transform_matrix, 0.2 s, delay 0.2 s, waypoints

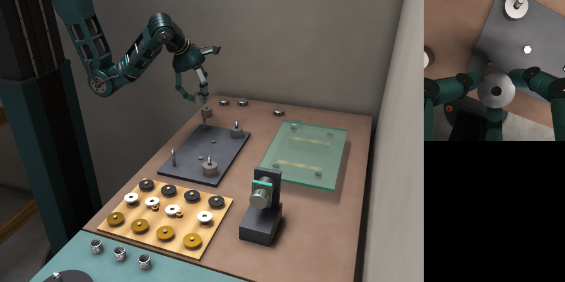R 431 91 142, 25 4 -97, -11 -99 -7, 32, tips 0 -23 152, 22 13 152, -21 12 152. Base. Camera 872 -921 619, -32 80 -51, 93 35 -3
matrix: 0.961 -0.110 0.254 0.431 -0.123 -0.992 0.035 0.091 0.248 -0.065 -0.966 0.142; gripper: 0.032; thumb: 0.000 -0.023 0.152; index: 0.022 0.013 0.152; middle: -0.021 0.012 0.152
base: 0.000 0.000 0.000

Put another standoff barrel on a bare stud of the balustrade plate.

matrix: 0.960 -0.109 0.258 0.442 -0.123 -0.992 0.036 0.097 0.252 -0.066 -0.965 0.104; gripper: 0.018; thumb: 0.000 -0.008 0.146; index: -0.003 0.001 0.139; middle: 0.004 0.004 0.140
base: -0.001 0.000 0.000
